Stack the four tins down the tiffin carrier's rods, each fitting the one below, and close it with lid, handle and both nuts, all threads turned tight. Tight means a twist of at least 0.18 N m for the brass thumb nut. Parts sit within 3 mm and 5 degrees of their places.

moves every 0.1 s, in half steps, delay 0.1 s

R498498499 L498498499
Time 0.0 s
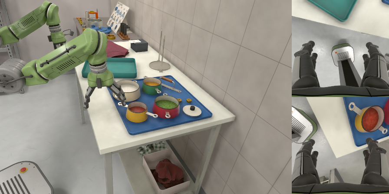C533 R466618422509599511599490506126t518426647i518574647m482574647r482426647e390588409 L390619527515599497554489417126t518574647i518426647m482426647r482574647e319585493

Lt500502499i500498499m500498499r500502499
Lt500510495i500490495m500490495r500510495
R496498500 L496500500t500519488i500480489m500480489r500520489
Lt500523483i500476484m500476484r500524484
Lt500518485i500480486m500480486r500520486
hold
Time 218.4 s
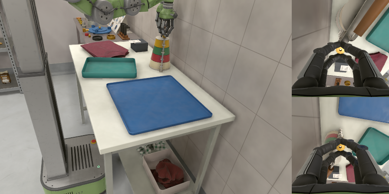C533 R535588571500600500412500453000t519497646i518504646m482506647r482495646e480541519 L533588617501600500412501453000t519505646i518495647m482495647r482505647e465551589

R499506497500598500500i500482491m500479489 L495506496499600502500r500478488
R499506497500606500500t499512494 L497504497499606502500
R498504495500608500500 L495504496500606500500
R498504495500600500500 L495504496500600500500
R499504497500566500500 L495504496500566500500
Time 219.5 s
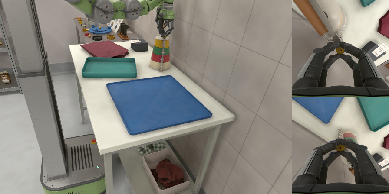C533 R535588572500600500412500548000t519496646i518504646m482506647r482495646e481546519 L533588617501600500413501549000t519505646i518495647m482495647r482505647e465550589

R498488495500466500500t500499501i500501501m500499500r500500501 L497488497500466500500t500501500i500501499m500501499r500498499
R498488495500434500500t500504498i500494497m500491496r500507497 L495488496500434500500t500495498i500508496m500509496r500491496
R498490495500404500500t500509495i500486493m500484492r500515492 L493490495500404500500t500490495i500515493m500516492r500484492
R496496494500388500500t500513494i500482491m500480490r500519490 L493494495500388500500t500489495i500516493m500518492r500483492
R495500496501390498500t500514493i500480490m500479489r500521489 L495496496501390498500t500488494i500518491m500519490r500481490
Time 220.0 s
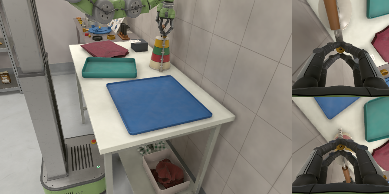C533 R535587571500600500400499495000t519495646i518505646m482506647r482495646e480541519 L533587617500600500400500496000t519506646i518495646m482495647r482506647e466550589

R495508496501416498500 L495506496500414500500t500487493i500519490m500520489r500479489
R497514497500452500500i500480489m500479489r500520489 L495514496500452500500t500486493i500520489m500521489r500478488
R499512497500514500500 L495510496500514500500
R498508495500570500500 L493506495500570500500
R498506495502600501500 L495504496500600500500
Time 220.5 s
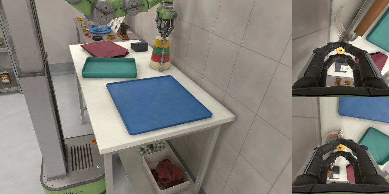C533 R535588571500600500412500453000t519495647i518505646m482504646r482497645e480541519 L533588617500600500412500453000t519505646i518495646m482495647r482505647e466551589

R500506496499606502500 L495504496500606500500
R498506495499606502500r500518491 L495504496500606500500
R498504495500600500500 L495504496499600502500
R498506495500566500500 L495504496501566503500
hold
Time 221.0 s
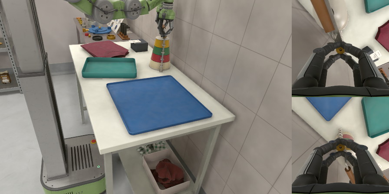C533 R535588571500600500410500544000t519495647i518505646m482505647r482497645e481546519 L533588617500600500411500545000t519505646i518495646m482495647r482505647e465550589

L495504496500506500500
hold
hold
R498496495500488500500r500517491 L495494496499486502500r500479489
R498488495500466500500t499502499i500497499m500496498r500500501 L495488496499464502500t500499500i500501500m500501500r500499500
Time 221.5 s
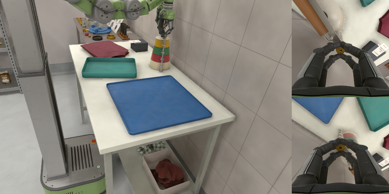C533 R535588571500600500412500547000t519495647i518505646m482505647r482498645e481546519 L533588617500600500412500548000t519505646i518495646m482495647r482505647e465550589

R497488497500432500500t499507497i500490496m500489495r500507497e501472498 L495488496500432500500t500496498i500507497m500508496r500492496
R495492496500404500500t500512494i500483491m500482490r500514492e499468497 L493492495501404498500t500491496i500514494m500515493r500485493
R495496496500388500500t500511494i500484492m500483491r500514492e501474498 L493494495500388500500t500486493i500521489m500522488r500477488e500504500
R496498494500390500500t500512494i500482491m500481490r500516492 L493498495500390500500r500478488
R497504497500416500500t500513494i500481490m500479489r500518491 L494502498500416500500
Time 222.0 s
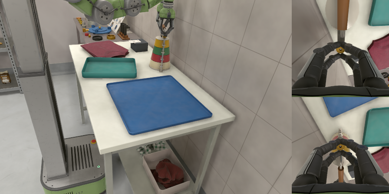C533 R535587571500600500403500475000t519495646i518506647m482506647r482495646e480540518 L533587617500600500403500475000t519506647i518495647m482495647r482505647e466551589

R497514497500452500500t500514493i500480489m500478488r500519490 L495514496500452500500m500521489
R497514497500514500500 L495510496500514500500
R498508495500570500500 L495506496500570500500t500488494i500518491m500519490r500481490
R500508496500600500500 L495506496500598500500t500486493i500520489m500521489r500479488
R499508497500606500500 L497506497502606501500
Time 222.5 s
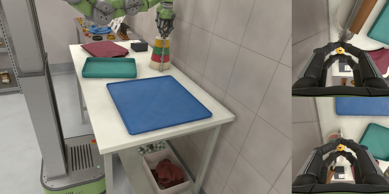C533 R535588571500600500403500476000t519496646i518506646m482506647r482496646e480542519 L533588617500600500403500477000t519506646i518495647m482495647r482505647e465551589

R498506495500606500500 L495504496502606501500
R498506495500600500500 L495504496499600502500
R500506496499566502500 L495504496499566502500
L495504496
R498506495
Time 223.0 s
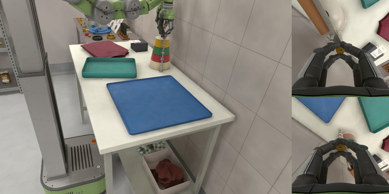C533 R535588572500600500412500548000t519496646i518506646m482505647r482497645e481545519 L533588617500600500412500548000t519505646i518495646m482495647r482505647e465551589

R498506495500502500500
hold
R498504495500500500500t500513493 L495502496499500502500t499487493m500520489r500479489
R497496497500486500500t500508495i500486493m500486492r500511494 L495496496499486502500t499491495i500514492m500514492r500485492
R497490497500466500500t500501500i500498500m500499499r500499501 L495488496500466500500t500498500i500501500m500501500r500499500
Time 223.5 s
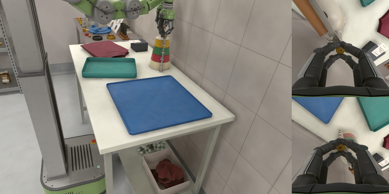C533 R535588571500600500412500548000t519496646i518506646m482505647r482497645e481545519 L533588617500600500412500548000t519506646i518495646m482495647r482505647e465550589

R498490495500434500500t500504498i500493497m500492496r500504498 L495488496500434500500t500495498i500507497m500508497r500492497
R498492495500404500500t500509496i500487494m500486493r500511495 L495490496500404500500t500490495i500515493m500516492r500485492
R495496496500388500500m500486494r500511495 L495494496500388500500t500485492i500522488m500522488r500478488
R495498496500390500500t500510495i500485493m500484492r500513494 L495498496500390500500
R497506497500414500500t500511495i500483492m500482491r500515493 L493506495500414500500i500521489
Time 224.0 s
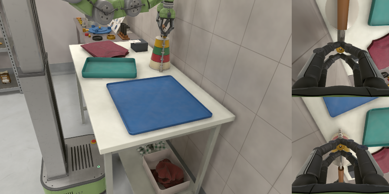C533 R535587571500600500403500475000t519495646i518506647m482506647r482495646e480540519 L533587617500600500403500476000t519505646i518495647m482495647r482505647e466550589

R500514496500452500500t500512493i500482490m500480489r500517491 L493512495500452500500t500487493
R497512497502514501500t500514493i500480489m500478488r500519490 L495510496500514500500
R498508495500570500500 L495506496500570500500
R497506497500600500500 L495506496500600500500
R497506497500606500500 L495506496500606500500
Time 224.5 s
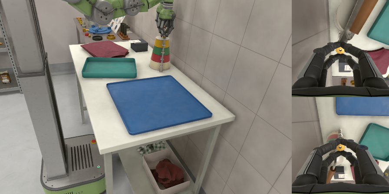C533 R535588571500600500403500475000t519495646i518505646m482506647r482496646e480542519 L533588617500600500403500477000t519505646i518495647m482495646r482506647e466551589

R497506497500606500500 L495506496500606500500
R497506497500600500500 L495504496500600500500
R497506497499566502500 L495506496501566503500
R498506495499528502500
hold
